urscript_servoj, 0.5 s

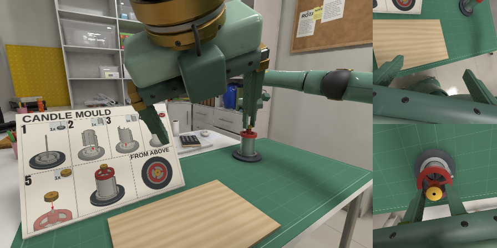R joints 110 37 -88 45 -130 117 153, 672 -394 906, 0 -1 -100, 6 100 -1, 37. L joints 99 55 -40 143 134 -104 -84, 385 130 1053, 35 -52 -77, -51 -80 31, 110. Torso joints 189. Camera 213 289 1105, 78 -58 -24, -59 -80 0
servoj([1.9215, 0.6430, -1.5438, 0.7880, -2.2718, 2.0468, 2.6628]) # right
rq_move(169) # right
servoj([1.7246, 0.9623, -0.7063, 2.5034, 2.3444, -1.8139, -1.4632]) # left
rq_move(0) # left
set_torso([0.189])

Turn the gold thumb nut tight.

servoj([1.9615, 0.6466, -1.6560, 0.7947, -2.1490, 1.9879, 1.6071]) # right
